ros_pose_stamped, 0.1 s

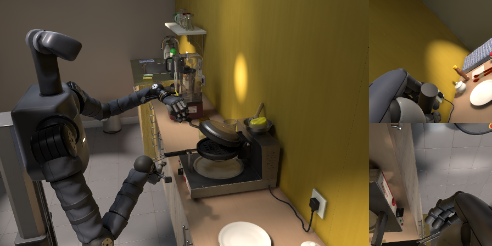R 420 80 1047, 59 80 -12, -34 12 -93, 33, tips 15 23 124, 21 70 125, 4 71 125, -12 71 122, -28 74 110. L 540 234 1203, 32 -52 -79, -24 77 -60, 4, tips 16 -37 124, 21 -54 125, 4 -59 125, -13 -63 122, -28 -53 109. Camera 256 -1082 1773, 21 89 -40, 97 -23 -2
right_pose: {position: {x: 0.4203, y: 0.0802, z: 1.0471}, orientation: {x: -0.658, y: 0.355, z: -0.097, w: 0.657}}
right_gripper: {position: 0.0329}
right_thumb: {thumb_x: 0.0150, thumb_y: 0.0227, thumb_z: 0.1241}
right_index: {index_x: 0.0210, index_y: 0.0704, index_z: 0.1252}
right_middle: {middle_x: 0.0041, middle_y: 0.0706, middle_z: 0.1249}
right_ring: {ring_x: -0.0124, ring_y: 0.0712, ring_z: 0.1218}
right_little: {little_x: -0.0279, little_y: 0.0738, little_z: 0.1095}
left_pose: {position: {x: 0.5405, y: 0.2341, z: 1.2030}, orientation: {x: -0.166, y: 0.932, z: -0.299, w: 0.121}}
left_gripper: {position: 0.0039}
left_thumb: {thumb_x: 0.0157, thumb_y: -0.0374, thumb_z: 0.1241}
left_index: {index_x: 0.0208, index_y: -0.0538, index_z: 0.1247}
left_middle: {middle_x: 0.0035, middle_y: -0.0587, middle_z: 0.1254}
left_ring: {ring_x: -0.0130, ring_y: -0.0631, ring_z: 0.1222}
left_little: {little_x: -0.0280, little_y: -0.0531, little_z: 0.1092}

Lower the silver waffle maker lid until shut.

right_pose: {position: {x: 0.4232, y: 0.1000, z: 0.9980}, orientation: {x: -0.616, y: 0.423, z: -0.094, w: 0.658}}
right_gripper: {position: 0.0327}
right_thumb: {thumb_x: 0.0151, thumb_y: 0.0226, thumb_z: 0.1241}
right_index: {index_x: 0.0209, index_y: 0.0704, index_z: 0.1251}
right_middle: {middle_x: 0.0041, middle_y: 0.0707, middle_z: 0.1248}
right_ring: {ring_x: -0.0125, ring_y: 0.0712, ring_z: 0.1218}
right_little: {little_x: -0.0278, little_y: 0.0737, little_z: 0.1095}
left_pose: {position: {x: 0.5232, y: 0.2378, z: 1.1608}, orientation: {x: -0.113, y: 0.941, z: -0.272, w: 0.165}}
left_gripper: {position: 0.0028}
left_thumb: {thumb_x: 0.0148, thumb_y: -0.0378, thumb_z: 0.1239}
left_index: {index_x: 0.0209, index_y: -0.0535, index_z: 0.1248}
left_middle: {middle_x: 0.0036, middle_y: -0.0574, middle_z: 0.1248}
left_ring: {ring_x: -0.0128, ring_y: -0.0619, ring_z: 0.1220}
left_little: {little_x: -0.0279, little_y: -0.0531, little_z: 0.1092}
